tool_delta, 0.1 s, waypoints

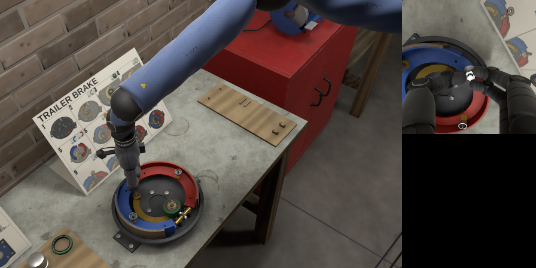R -221 1064 770, -1 100 -1, -19 0 98, 7, tips 0 -16 159, 15 16 160, -15 12 160. Base. Camera 1140, -1 74 67, 100 1 0

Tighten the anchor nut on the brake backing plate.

R499500500500500517501t500499500i500501499m500496500 B500500500
